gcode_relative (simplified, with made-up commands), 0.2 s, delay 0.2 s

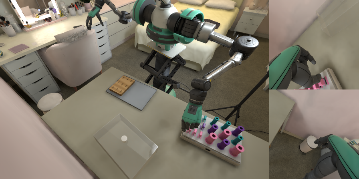R 381 -404 307, 0 0 -100, 100 0 0, 96, tips 15 -12 123, 21 106 124, 4 106 125, -13 107 122, -28 104 102. L 433 553 113, -5 16 -99, -94 -33 -1, 18, tips 15 -24 124, 15 -69 125, 6 -44 65, -10 -42 57, -22 -41 52. Base. Camera 823 643 719, -42 -54 -73, -78 63 -2

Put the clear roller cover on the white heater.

T2 G91 G1 X38.7 Y-20.4 Z5.5 A-1.3 B-0.2 C-2.8 S18.6
